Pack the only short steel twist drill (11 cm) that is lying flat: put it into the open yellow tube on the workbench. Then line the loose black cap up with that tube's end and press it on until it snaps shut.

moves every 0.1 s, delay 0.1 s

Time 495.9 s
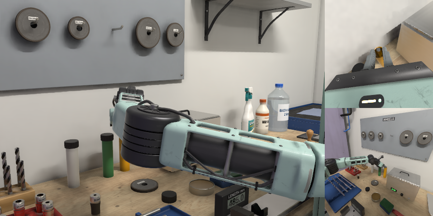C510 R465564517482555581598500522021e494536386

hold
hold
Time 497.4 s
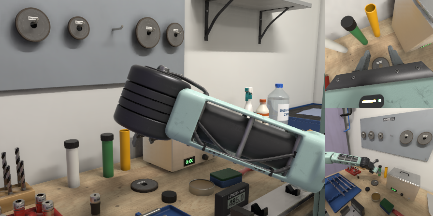C510 R484570487466571561585496552051e496517367

R531519456491486494500
R531520456491486495500
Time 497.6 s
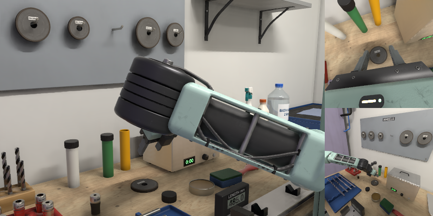C510 R490574478464577553580496560056e497514364

R530521457491486495507
R527522463492489496500e502496498
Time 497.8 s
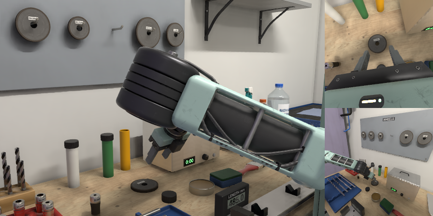C510 R496579469462581545573497568056e498511362

R522521469494492496500e499502498
R516518479496495497500
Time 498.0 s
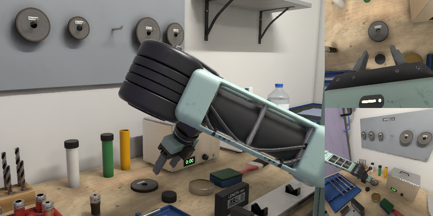C510 R502583461460584537567499574063e499509362

R509513488
R505508495
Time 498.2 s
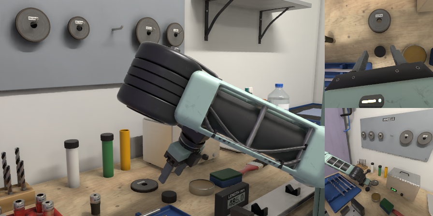C510 R504586457461586534564499576063e499510361

hold
hold
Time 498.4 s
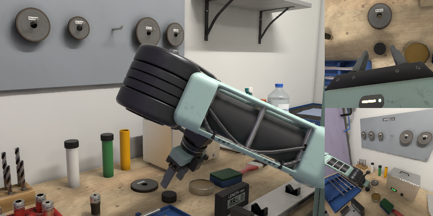C510 R506589455461586532564500577063e498511361

hold
R500506502
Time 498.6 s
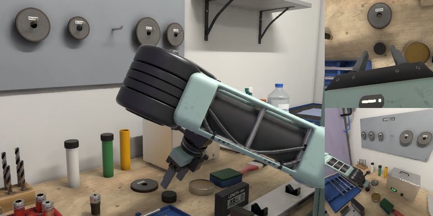C510 R506589455461586532564500577063e498511361

R498514503
R497521503
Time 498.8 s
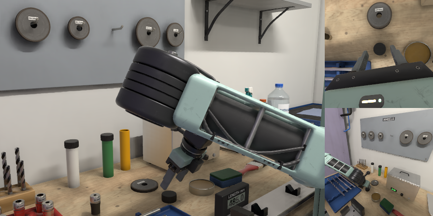C510 R506591455461586532564500577063e498512362

R497523504
R497520503
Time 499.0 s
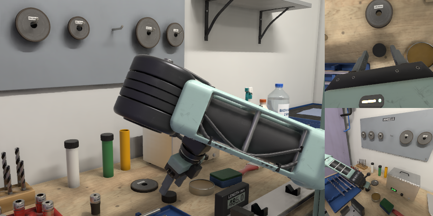C510 R505596456461586532564500577063e497514363

R498514502
R500507501
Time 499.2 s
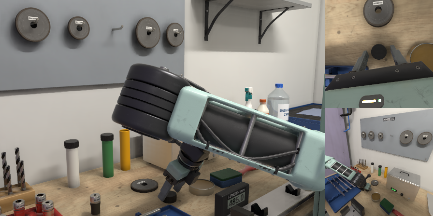C510 R504600457461586532564500577063e496518365

hold
hold
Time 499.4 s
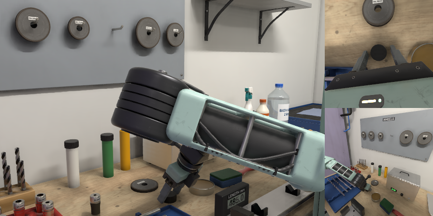C510 R504602457461586532564500577063e495519366

R501498499500500500460
R501498499500500500460
R501499499500500500460
